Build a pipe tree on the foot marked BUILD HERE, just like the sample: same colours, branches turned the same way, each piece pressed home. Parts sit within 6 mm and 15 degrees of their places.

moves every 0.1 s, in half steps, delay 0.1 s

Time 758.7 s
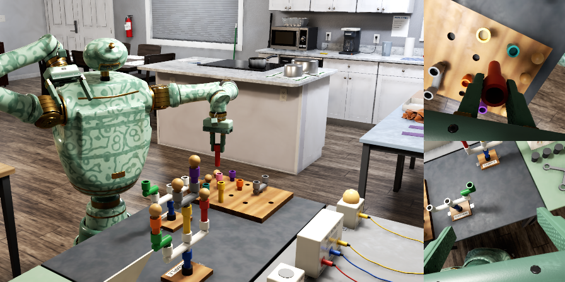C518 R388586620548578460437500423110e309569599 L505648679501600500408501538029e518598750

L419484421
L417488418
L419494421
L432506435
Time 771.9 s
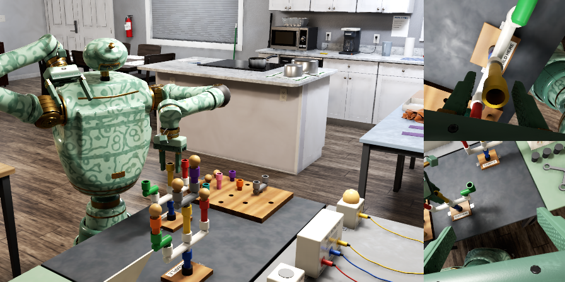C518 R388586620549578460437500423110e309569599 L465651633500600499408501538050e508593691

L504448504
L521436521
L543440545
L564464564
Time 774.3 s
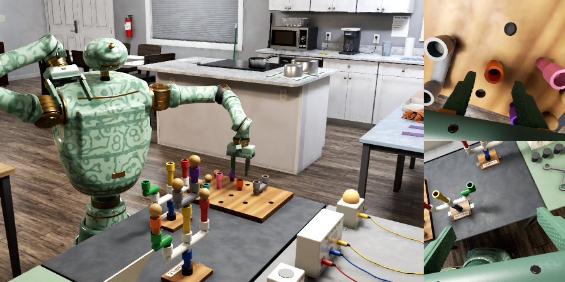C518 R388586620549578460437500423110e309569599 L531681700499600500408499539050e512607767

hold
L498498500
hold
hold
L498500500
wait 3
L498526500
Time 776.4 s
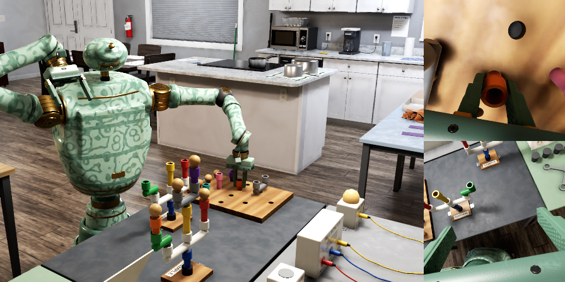C518 R388586620549578460437500423110e309569599 L531694700500600500408500539029e513610764

L496436496
L481414481
L464406462
L451408447
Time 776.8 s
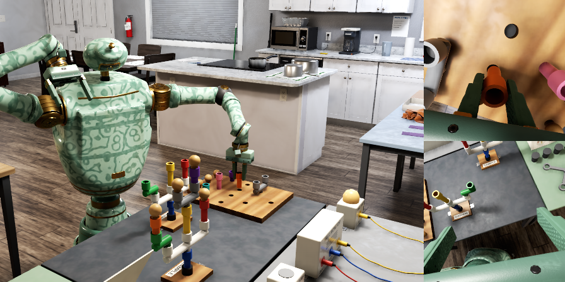C518 R388586620549578460437500423110e309569599 L530683698500600499408500539029e512608766

L444416436
L440424432e524478443
L438428430e522476431
L437428428e521476425
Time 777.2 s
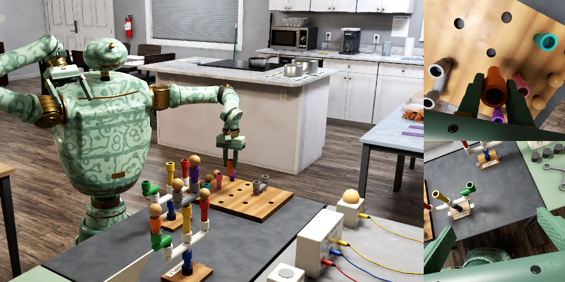C518 R388586620548578460437500423110e309569599 L519666686500600500408500539029e516605758

L433434427e517470417
L433438427e514468413
L433438425e508462410
L431442423
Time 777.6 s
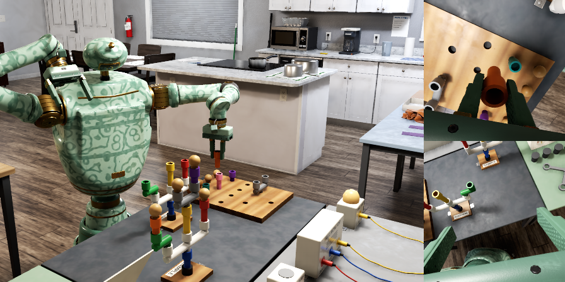C518 R388586620548578460437500423110e309568599 L506651671501600500408501538029e519599742

L429442423
L429446423
L429448421
L429452419
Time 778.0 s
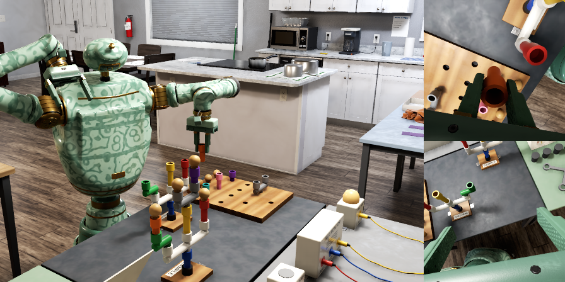C518 R388586620548578460437500423110e309569599 L491639655501600500408501538029e518589721

L427454419
L425458419
L425460419
L425466417
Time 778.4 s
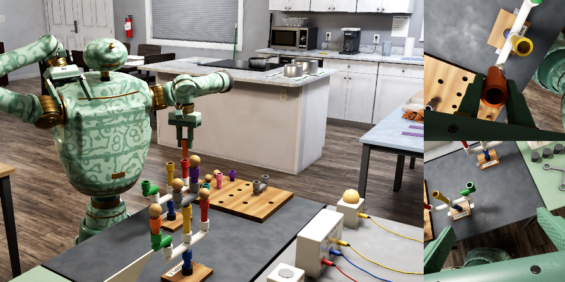C518 R388586620548578460437500423110e309569599 L476630638501600500408501538029e510580701

L423474415500500502500
L423484413
L423498413
L427524419
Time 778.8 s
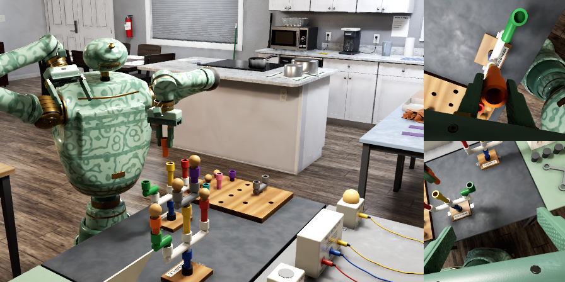C518 R388586620548578460437500423110e309569599 L461624620500600501408500538029e495575682

L436550430
L459564453
L481564477
L497540492
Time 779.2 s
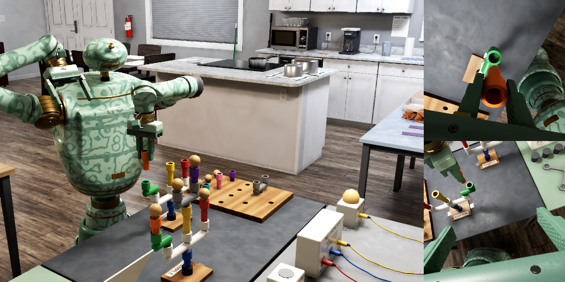C518 R387586620548578460437500423110e309569599 L447632605501600501408500538029e482581668

L500516500
hold
hold
hold
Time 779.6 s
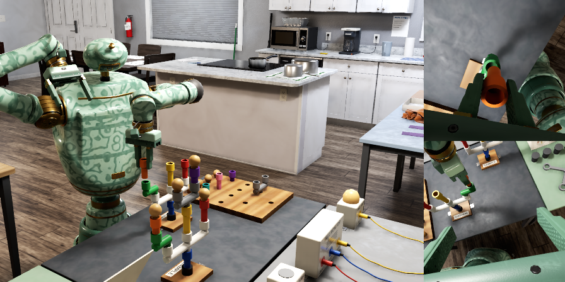C518 R388586620549578460437500423110e309569599 L447638604500600500408500538029e482584667

hold
L504500500
hold
hold
hold
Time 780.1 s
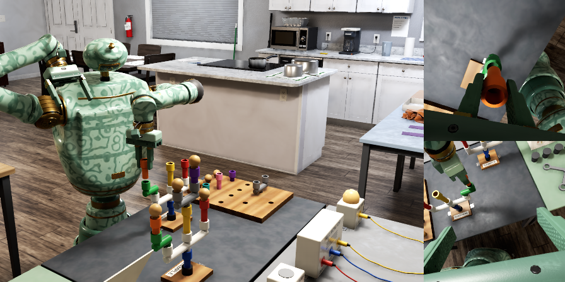C518 R388586620549578460437500423110e309569599 L447638604500600500408500538029e482584667

L502504500
L502510498
L502514498
L500514500
L500514502
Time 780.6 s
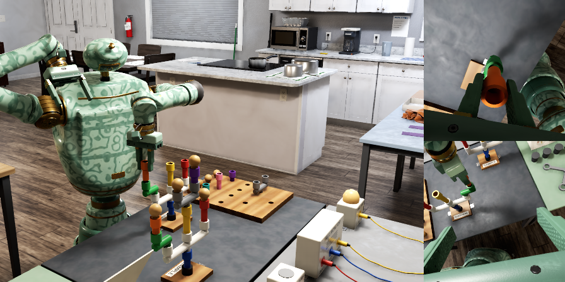C518 R388586620549578460437500423110e309569599 L448640604500600500408500538029e482586667

L500512502
L500508502
hold
hold
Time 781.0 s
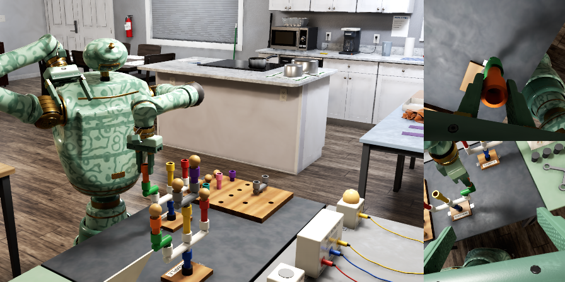C518 R388586620549578460437500423110e309569599 L448642604500600500408500538029e483587667

hold
hold
hold
L498498500
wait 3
L500510502
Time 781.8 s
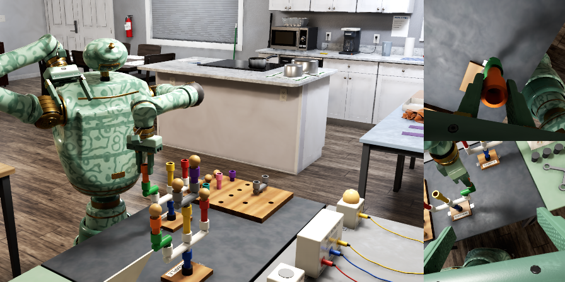C518 R388586620549578460437500423110e309569599 L448642604500600500408500538029e483587667

L500520502
L500528502
L500530500
L500526500
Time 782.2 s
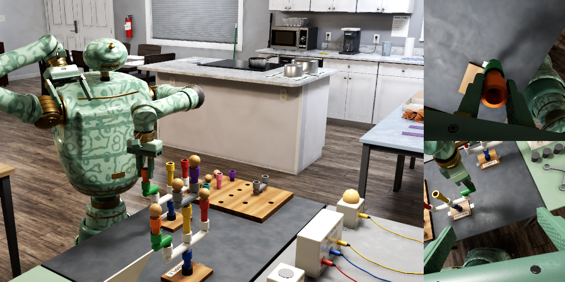C518 R388586620549578460437500423110e309569599 L448646604500600500408500538029e483589666

L500530502
hold
hold
L502514504
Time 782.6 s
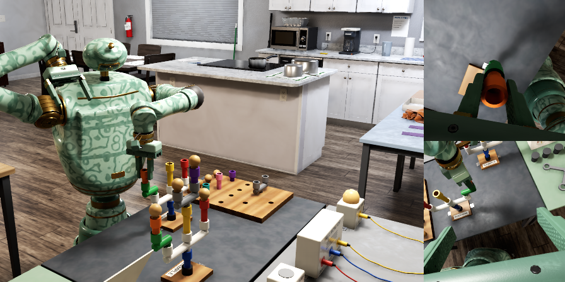C518 R387586620549578460437500423110e309569599 L447647603501600499408501538029e483590666

L502502504
L502496504
L500494502
hold
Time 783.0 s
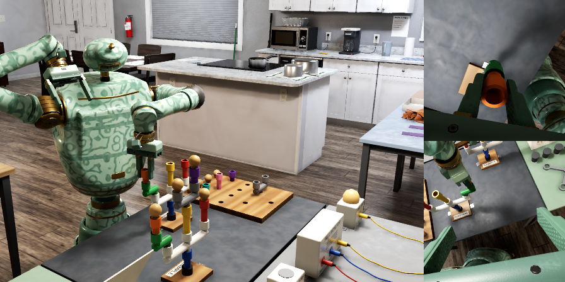C518 R388586620549578460437500423110e309569598 L448646604500600500408500538029e483590666

L498494502
hold
hold
L500498502500500500500
hold
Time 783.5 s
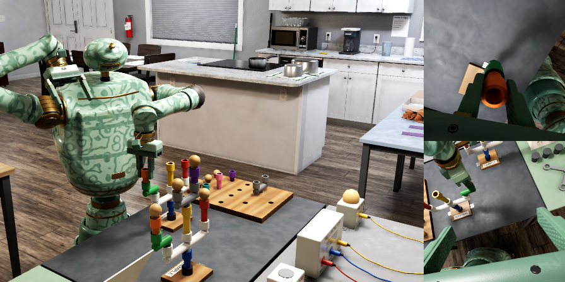C518 R388586620549578460437500423110e309569599 L448646604500600499408500538029e483590667

hold
hold
L498498500500500500521
hold
hold
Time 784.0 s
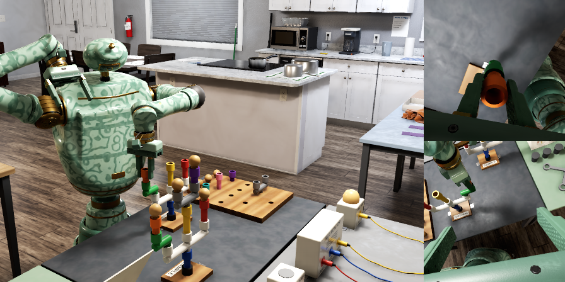C518 R388586620549578460437500423110e309569599 L448646604500600499408501538044e483590667

hold
L502498502
L502474504
L504442504
L523422520502502500500
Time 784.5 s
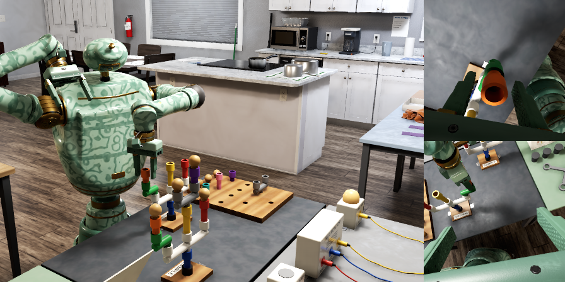C518 R388586620549578460437500423110e309569599 L448644604500600499408501538050e483588667

L546420539502504500500
L568442559500504500500
L584472572500504500500
L589498576500504500500
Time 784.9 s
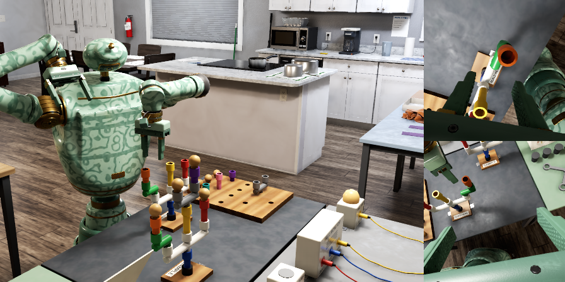C518 R387586620549578460437500423110e309569599 L456630611500600499408501540050e490580675

L589512576502504500500
L589522576502504500500
L587528578502504500500
L587534578
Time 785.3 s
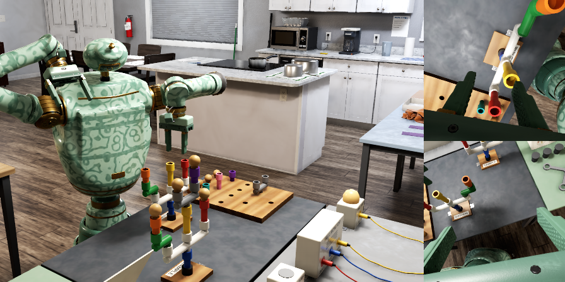C518 R388586620549578460437500423110e309569599 L474631626500600499410500543050e505582692

L587536576502504498500
L585540574
L584542572500504500500
L584544572500504500500
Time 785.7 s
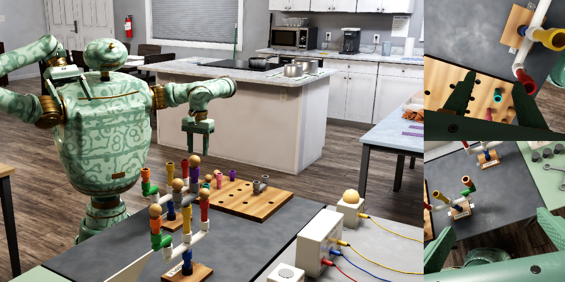C518 R388586620549578460437500423110e309569599 L492638642500600500411500545050e516588710

L584544572
L582546571502504498500
L580548569
L580548569500504500500
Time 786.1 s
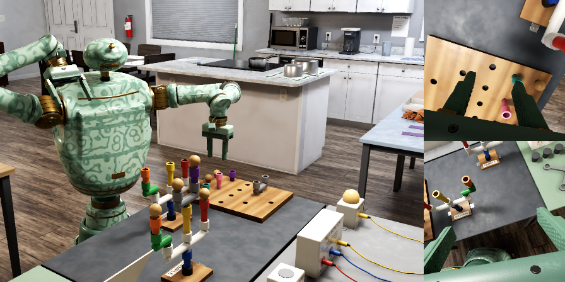C518 R388586620549578460437500423110e309569599 L509648657500600500412500547050e520597728

L580550569500504500500
L580552569500504498500
L578552567500504498500
L578552567
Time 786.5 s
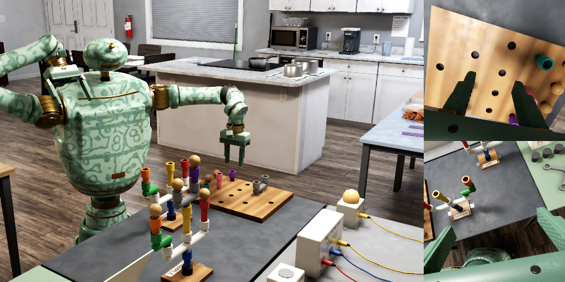C518 R388586620549578460437500423110e309569599 L526659671500600500414500550050e519604743

L578554567500504500500
L578556567
L576556565500504498500
L564550556
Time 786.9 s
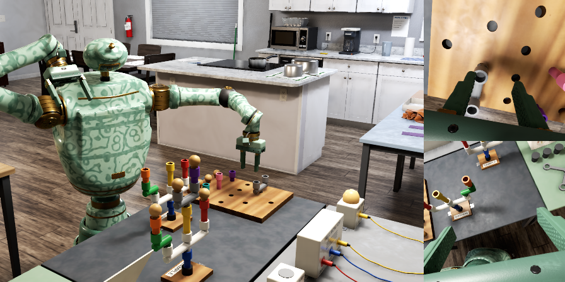C518 R388586620549578460437500423110e309569599 L542670685499600500415499552050e517608752

L549542543500502498500
L530526526
hold
hold
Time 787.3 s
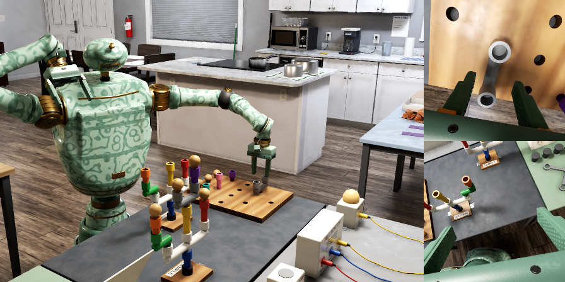C518 R388586620549578460437500423110e309569599 L553679695500600500416500554050e516610755

hold
L498500500
hold
L500508500
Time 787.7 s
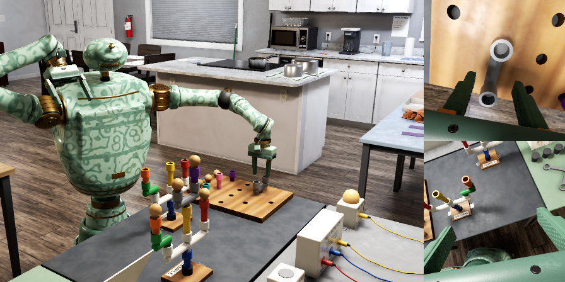C518 R388586620549578460437500423110e309569599 L553679695500600500416500554050e516610755

L500526500500502500500
L500544500
L500556502
L498558500
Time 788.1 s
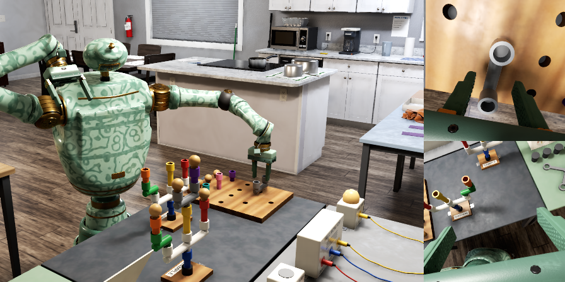C518 R388586620549578460437500423110e309569599 L553684695500600500416500555050e516612754

L498552500
L500540500
L500520502
hold
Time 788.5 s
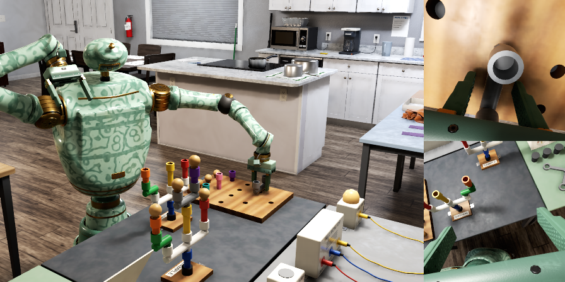C518 R388586620549578460437500423110e309569599 L553695695500600500416500555050e517615752

hold
L500498500500500500460
L500500500500500500460
L500500500500500500468
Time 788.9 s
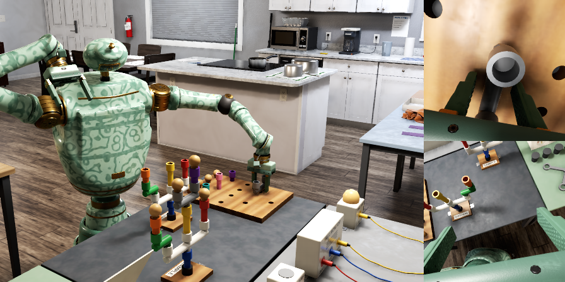C518 R388586620549578460437500423110e309569599 L553696695500600500416500555032e517616752

L498500500
L498496500
L500486500
L500476500
L500466500
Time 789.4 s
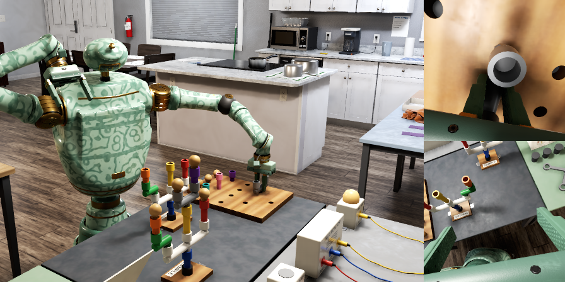C518 R388586620548578460437500423110e309569599 L553695695500600500416500555022e517615752

L498468500
L500480500
L500492500
hold
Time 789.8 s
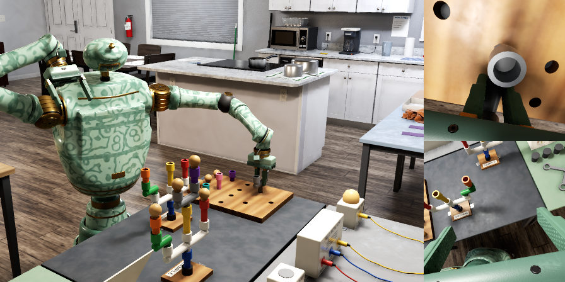C518 R388586620549578460437500423110e309569599 L553689695500600500416500555022e516614753

hold
R498498502 L500496500
R498490502e504492498 L500490500e498490502
R498478502e506482498 L500478502498500500500e496484504
R498466502e504472500 L498464502e494476504
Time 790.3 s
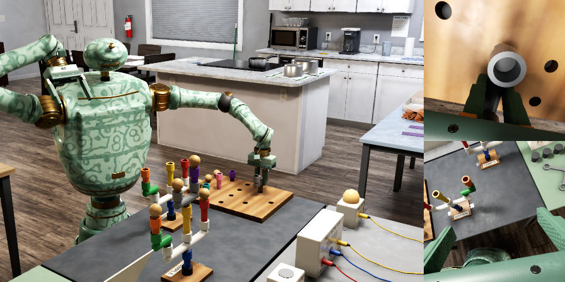C518 R388585620549578460437500423110e309568598 L553689695500600500416500555022e516613753

R498456504498500500500e502464502 L498454502e494472504
R498446502e504458504 L498446500e494468504
R498450502e502460504 L500452500e494468502
R500460500e498464504 L500460500e494470500
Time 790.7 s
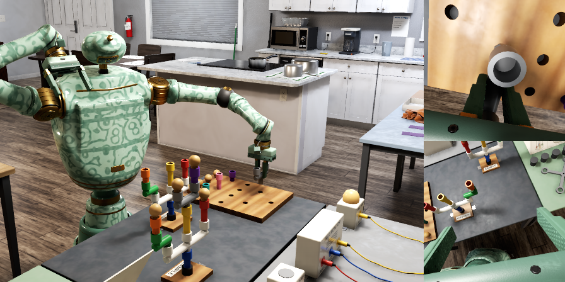C518 R387576621549578460437499423110e310561599 L553679695500600499416501555022e515607754

R500464500e498464504 L498462500e494470500
R498460500e498462504 L498458500e494468500
R498454500e498460504 L500456500e494464500
R500458500e496460504 L500458500e494464498
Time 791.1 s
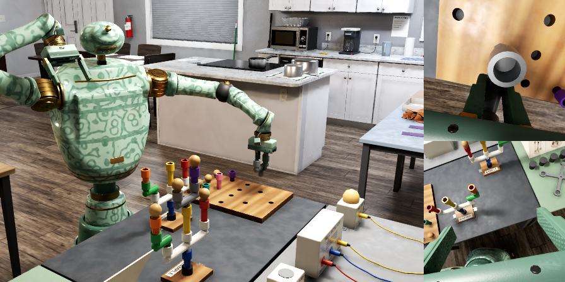C518 R387567621549578460437499423110e310553600 L553671695500600499416500555022e514601754

R500460500e496460504 L500458500e494464500
R500458500e496460504 L500458502e494464500
R500456500e498460504 L498456502e494464500
R500458500e498460504 L498458500e494464498
